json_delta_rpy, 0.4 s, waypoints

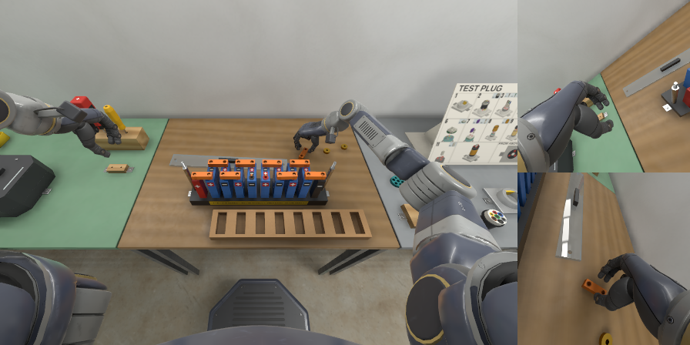R 646 -187 41, 1 0 -100, 51 86 0, 30, tips 15 24 125, 24 69 126, 6 69 126, -10 40 66, -22 39 60. L 450 382 262, 0 0 -100, -100 0 0, 29, tips 14 -25 124, 24 -69 125, 6 -69 125, -10 -40 66, -21 -39 60. Base. Head 0 54. Camera 106 1 627, 58 0 -81, 0 -100 0

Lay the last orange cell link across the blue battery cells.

{"right": {"position": {"x": -1.3, "y": 0.2, "z": -22.2}, "rotation": {"roll": 0.0, "pitch": -0.1, "yaw": 0.1}, "grip": 0.10, "thumb": {"thumb_x": 0.0, "thumb_y": 8.5, "thumb_z": 0.0}, "index": {"index_x": -1.0, "index_y": -9.0, "index_z": 0.0}, "middle": {"middle_x": 0.0, "middle_y": -8.5, "middle_z": 0.0}, "ring": {"ring_x": 0.0, "ring_y": -0.1, "ring_z": -0.1}, "little": {"little_x": 0.6, "little_y": 0.0, "little_z": -0.4}}, "left": {"position": {"x": 0.0, "y": -0.2, "z": 0.6}, "rotation": {"roll": -0.2, "pitch": 0.2, "yaw": -0.6}, "grip": 0.31, "thumb": {"thumb_x": 0.1, "thumb_y": 0.6, "thumb_z": 0.0}, "index": {"index_x": 0.0, "index_y": -0.3, "index_z": 0.0}, "middle": {"middle_x": 0.0, "middle_y": -0.1, "middle_z": 0.0}, "ring": {"ring_x": 0.0, "ring_y": -0.1, "ring_z": -0.2}, "little": {"little_x": 0.4, "little_y": 0.0, "little_z": 0.0}}, "base": {"forward": -0.2, "left": -0.3, "turn_left": 0.0}, "head": {"pan": 0.4, "tilt": -0.1}}
